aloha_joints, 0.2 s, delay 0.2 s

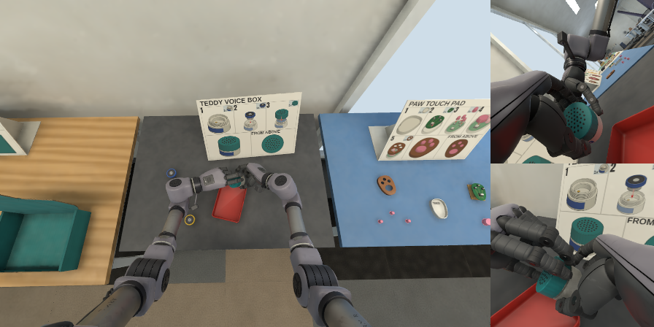R joints 11 -8 52 -126 46 141, 473 45 82, -20 60 -77, 95 33 1, 33, tips 16 13 124, 23 78 126, 5 45 63, -12 43 56, -28 40 51. L joints 7 4 47 -82 69 44, 458 73 107, 38 -58 -72, -12 74 -67, 67, tips 15 -5 125, 24 -88 126, 5 -87 125, -11 -41 65, -27 -38 59. Torso joints 646. Base. Camera 216 4 933, 36 3 -93, 8 -100 0
[0.130, 0.071, 0.823, -1.434, 1.200, 0.760, 0.70, 0.015, -0.005, 0.125, 0.024, -0.088, 0.126, 0.005, -0.087, 0.125, -0.011, -0.041, 0.065, -0.027, -0.038, 0.059, 0.187, -0.134, 0.910, -2.199, 0.801, 2.452, 0.35, 0.016, 0.013, 0.124, 0.023, 0.078, 0.126, 0.005, 0.045, 0.063, -0.012, 0.043, 0.056, -0.028, 0.040, 0.051, 0.646, 0.000, 0.000, 0.000]

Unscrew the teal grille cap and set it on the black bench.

[0.327, 0.101, 0.749, -1.940, 1.526, 0.246, 0.70, 0.015, -0.006, 0.125, 0.024, -0.088, 0.126, 0.005, -0.087, 0.125, -0.011, -0.040, 0.066, -0.027, -0.038, 0.059, 0.290, -0.123, 0.827, -2.316, 0.930, 2.526, 0.19, 0.022, 0.050, 0.114, 0.020, 0.043, 0.114, 0.005, 0.045, 0.063, -0.012, 0.042, 0.056, -0.027, 0.040, 0.051, 0.646, 0.000, 0.000, 0.000]
